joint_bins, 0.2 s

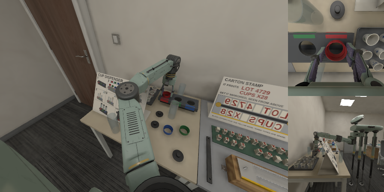R joints -48 100 85 69 -97 -99 -22, 832 137 122, -1 0 -100, 1 100 0, 58. Torso joints 609. Base. Head 26 39. Camera 233 38 570, 70 34 -63, 44 -90 0

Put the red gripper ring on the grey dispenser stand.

128 127 128 128 129 129 128 108 128 128 128 128 128 128
